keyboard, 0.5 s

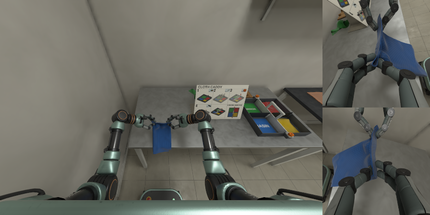R 56 628 411, -74 62 26, -1 -39 92, 0, tips 0 -10 147, 12 5 148, -12 7 148. L -56 629 411, 73 63 26, 0 38 -93, 0, tips 0 8 144, 12 -8 146, -12 -8 146. Base. Head 0 49. Camera 1595, 0 75 66, 100 0 0

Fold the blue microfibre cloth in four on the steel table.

R> a1 f29 w67 i5 thumb 0 7 -5 index 0 -6 -4 middle 0 -6 -4 L> a1 f31 w67 i6 thumb 0 -6 -3 index 0 5 -3 middle 0 6 -2
